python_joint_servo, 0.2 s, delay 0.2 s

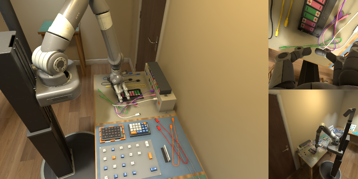R joints -39 41 -24 134 56 20 32, 403 88 905, -2 -2 -100, 22 -98 2, 9, tips 0 -17 158, 30 125 157, 0 15 160, -30 124 156. Torso joints 900. Base. Camera 150 -727 1716, 33 66 -68, 92 -39 7
arm.servo_j([-0.673, 0.723, -0.425, 2.344, 0.981, 0.349, 0.553])
arm.gripper.move(0.009)
arm.move_thumb(0.000, -0.017, 0.158)
arm.move_index(0.030, 0.125, 0.157)
arm.move_middle(0.000, 0.015, 0.160)
arm.move_ring(-0.030, 0.124, 0.156)
torso.move(0.900)
base.move(0.000, 0.000, 0.000)

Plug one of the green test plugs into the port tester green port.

arm.servo_j([-0.885, 0.731, -0.504, 2.434, 1.253, 0.378, 1.043])
arm.gripper.move(0.010)
